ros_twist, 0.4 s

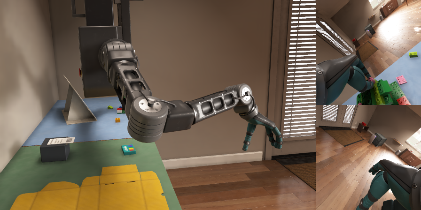R 506 -406 927, 0 0 -100, 100 0 0, 96, tips 15 -12 123, 21 106 124, 4 106 125, -13 107 122. L 215 807 929, 10 3 -99, -98 18 -9, 3, tips 15 -34 124, 16 -59 126, 7 -45 63, -10 -43 56. Base. Camera -94 -1312 1334, 24 94 -23, 97 -25 -3

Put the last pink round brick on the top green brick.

right_twist: {linear: {x: 0.000, y: 0.000, z: 0.000}, angular: {x: 0.00, y: 0.00, z: 0.00}}
right_gripper: {position: 0.096}
right_thumb: {thumb_x: 0.000, thumb_y: 0.000, thumb_z: 0.000}
right_index: {index_x: 0.000, index_y: 0.000, index_z: 0.000}
right_middle: {middle_x: 0.000, middle_y: 0.000, middle_z: 0.000}
right_ring: {ring_x: 0.000, ring_y: 0.000, ring_z: 0.000}
left_twist: {linear: {x: 0.000, y: -0.001, z: -0.006}, angular: {x: 0.00, y: 0.00, z: 0.00}}
left_gripper: {position: 0.000}
left_thumb: {thumb_x: 0.002, thumb_y: -0.012, thumb_z: -0.005}
left_index: {index_x: 0.003, index_y: 0.016, index_z: -0.008}
left_middle: {middle_x: 0.000, middle_y: 0.000, middle_z: 0.000}
left_ring: {ring_x: 0.000, ring_y: 0.000, ring_z: 0.000}
cmd_vel: {linear: {x: 0.000, y: 0.000}, angular: {z: 0.000}}
